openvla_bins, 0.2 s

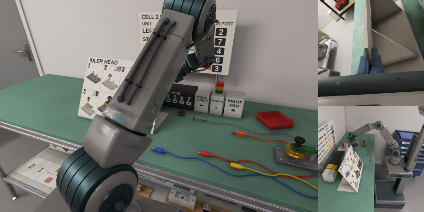R -15 -107 796, -87 39 31, 36 7 93, 3. Base. Camera 468, -2 -89 -46

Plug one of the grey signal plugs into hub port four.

126 128 129 128 128 128 0 128 128 128
